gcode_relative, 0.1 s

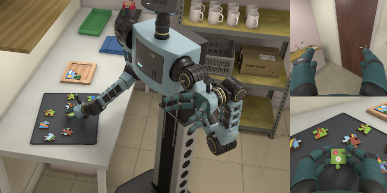R 321 -382 32, 20 -79 -59, -97 -25 0, 36, tips 19 -26 131, 19 26 131, -19 30 131, -19 -29 131. L 360 471 627, 99 -8 -7, -9 -99 -12, 112, tips 19 66 131, 19 -66 131, -19 -66 131, -19 66 131. Base. Camera 1016 1119 1381, -50 -62 -60, -80 60 4

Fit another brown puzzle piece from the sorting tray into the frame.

T1 G91 G1 X-0.1 Y0.1 Z1.1 A0.0 B0.0 C0.0 S21.1
T1 M100 (thumb) 0.0 4.1 -1.8
T1 M100 (index) 0.0 -7.3 -2.0
T1 M100 (middle) 0.0 -7.0 -2.0
T1 M100 (ring) 0.0 7.0 -2.0
